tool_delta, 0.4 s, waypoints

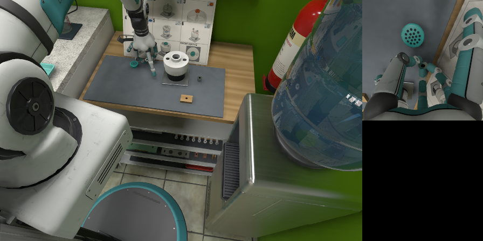R -151 673 795, 2 100 4, 76 -4 65, 15, tips 0 -15 145, 105 -34 135, 10 14 146, -9 12 146, -104 -34 137. Base. Camera 704, 1 83 55, 100 -2 0

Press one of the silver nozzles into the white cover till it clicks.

R500500497500500500485t500523483i489503507m487482486r513482486l505502504
